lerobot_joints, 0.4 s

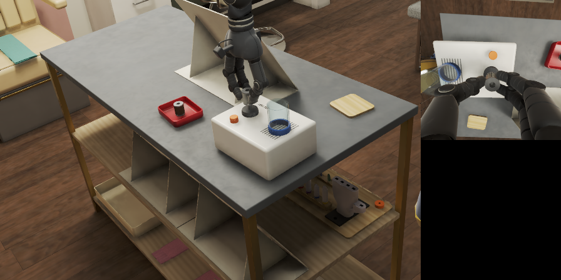R joints 126 7 -111 107 -64 29 -161, 637 137 163, 0 1 -100, 99 -15 0, 18, tips 0 -21 176, 15 20 177, -15 20 177. Torso joints 589. Base. Camera -237 979 844, 65 -52 -55, -69 -72 -14
{"j1.pos": 126.2, "j2.pos": 7.2, "j3.pos": -110.9, "j4.pos": 107.4, "j5.pos": -63.6, "j6.pos": 29.1, "j7.pos": -160.8, "grip.pos": 12, "thumb_x.pos": 0.0, "thumb_y.pos": -20.6, "thumb_z.pos": 175.8, "index_x.pos": 15.2, "index_y.pos": 19.6, "index_z.pos": 177.5, "middle_x.pos": -15.2, "middle_y.pos": 19.6, "middle_z.pos": 177.4, "t1.pos": 589.1, "forward.pos": 0.0, "left.pos": 0.0, "turn_left.pos": 0.0}

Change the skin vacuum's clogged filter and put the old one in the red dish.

{"j1.pos": 125.0, "j2.pos": 7.1, "j3.pos": -111.4, "j4.pos": 107.8, "j5.pos": -63.1, "j6.pos": 27.5, "j7.pos": -160.3, "grip.pos": 2, "thumb_x.pos": 0.0, "thumb_y.pos": -2.5, "thumb_z.pos": 168.8, "index_x.pos": 15.2, "index_y.pos": 5.3, "index_z.pos": 172.4, "middle_x.pos": -15.2, "middle_y.pos": 5.9, "middle_z.pos": 172.2, "t1.pos": 589.1, "forward.pos": 0.2, "left.pos": 0.1, "turn_left.pos": 0.0}
